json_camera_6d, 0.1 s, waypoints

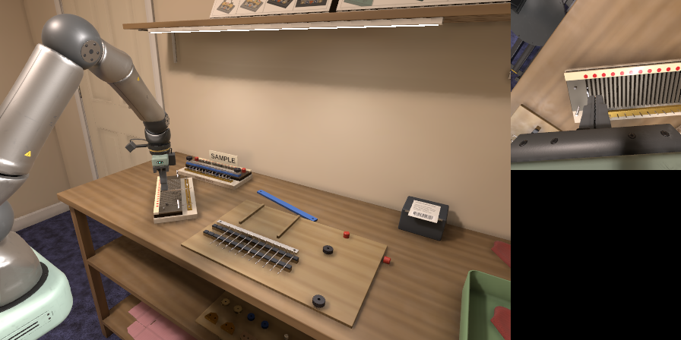R -304 54 1015, 0 92 38, -24 -37 90, 1. Base. Camera 1343, 0 -92 -38
{"arm": {"position": [-0.304, 0.054, 1.015], "rotation": [-0.970, 0.090, -0.224, -0.242, -0.372, 0.896], "gripper": 0.001}, "base": [0.000, 0.000, 0.000]}

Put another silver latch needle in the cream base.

{"arm": {"position": [-0.304, 0.086, 1.029], "rotation": [-0.973, 0.084, -0.216, -0.232, -0.370, 0.900], "gripper": 0.000}, "base": [0.000, -0.001, 0.000]}
